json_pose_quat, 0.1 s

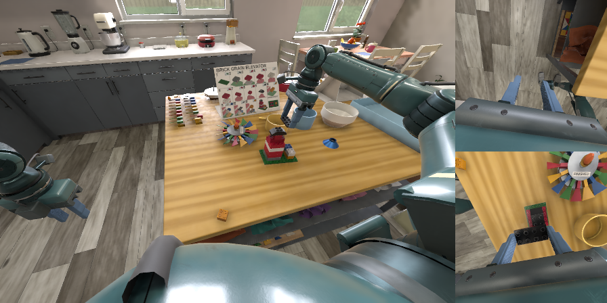R 507 -420 1018, 3 18 -98, 98 -21 -1, 63. L 417 295 931, 0 1 -100, -17 -99 -1, 41. Base. Head -20 44. Camera 107 -28 1337, 68 -25 -69, -34 -94 0
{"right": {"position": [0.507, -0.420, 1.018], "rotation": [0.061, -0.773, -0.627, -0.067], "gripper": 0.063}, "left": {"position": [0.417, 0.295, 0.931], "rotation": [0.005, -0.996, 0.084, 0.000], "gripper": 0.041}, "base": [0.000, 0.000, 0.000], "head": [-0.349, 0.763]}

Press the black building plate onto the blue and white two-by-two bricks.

{"right": {"position": [0.506, -0.467, 0.995], "rotation": [0.057, -0.778, -0.622, -0.070], "gripper": 0.053}, "left": {"position": [0.417, 0.294, 0.931]}}
